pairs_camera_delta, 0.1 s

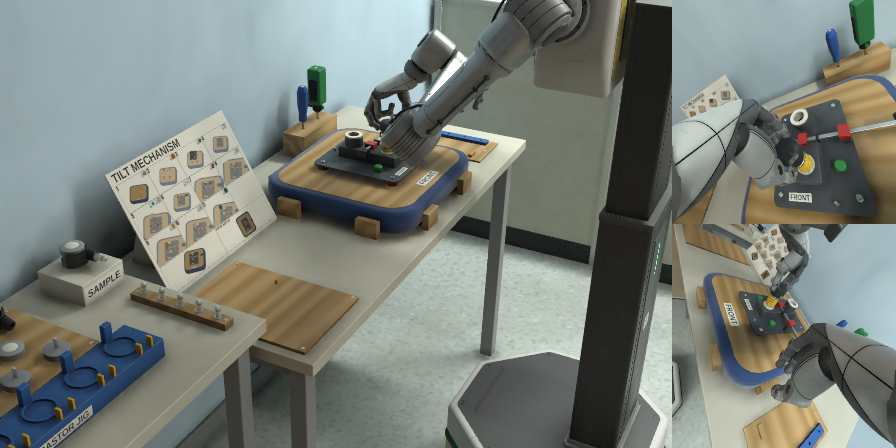R 353 -317 2547, 0 88 47, -98 9 -17, 26, tips 15 29 134, 26 72 136, 7 72 135, -11 43 71. L 134 -254 2413, 0 88 48, 100 4 -9, 40, tips 14 -22 134, 26 -78 135, 6 -78 135, -11 -44 69. Base. Camera 1116, 0 -88 -48

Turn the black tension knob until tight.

R: position x=+0 y=+0 z=+0 rotation rx=+0.1 ry=+0.0 rz=+0.0 grip=+1 thumb thumb_x=+0 thumb_y=-1 thumb_z=-1 index index_x=+0 index_y=+0 index_z=+0 middle middle_x=+0 middle_y=+0 middle_z=+0 ring ring_x=+0 ring_y=+0 ring_z=+0 | L: position x=+0 y=+0 z=+0 rotation rx=+0.0 ry=+6.6 rz=+3.6 grip=-16 thumb thumb_x=+7 thumb_y=-52 thumb_z=-23 index index_x=-3 index_y=+28 index_z=-9 middle middle_x=-1 middle_y=+27 middle_z=-11 ring ring_x=+0 ring_y=+0 ring_z=-3 | base forward=+0 left=+0 turn_left=+0.0
